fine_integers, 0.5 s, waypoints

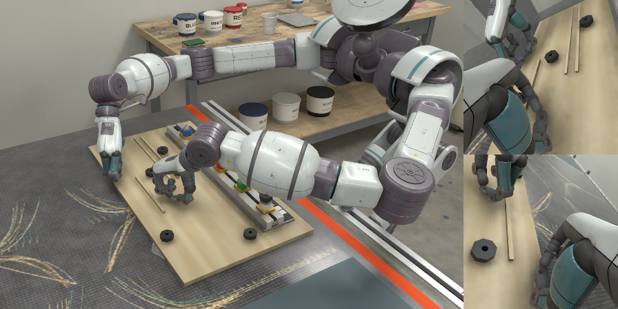R 953 -131 20, 2 4 -100, 51 86 5, 6, tips 24 38 133, 27 74 136, 9 55 79. L 862 48 19, 2 -4 -100, -49 87 -4, 6, tips 24 -37 133, 27 -74 136, 9 -54 79. Base. Camera 1296 1041 806, -45 -73 -52, -85 52 1
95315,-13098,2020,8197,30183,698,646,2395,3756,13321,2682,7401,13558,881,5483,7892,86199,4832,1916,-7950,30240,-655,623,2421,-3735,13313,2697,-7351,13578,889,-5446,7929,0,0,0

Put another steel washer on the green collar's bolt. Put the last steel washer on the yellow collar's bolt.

87448,-12013,8257,8192,30180,694,0,2515,4323,13113,2768,6891,13334,881,5553,7847,78928,8323,8717,-7930,30226,-650,0,2502,-4136,13234,2768,-6954,13451,888,-5459,8305,0,0,0
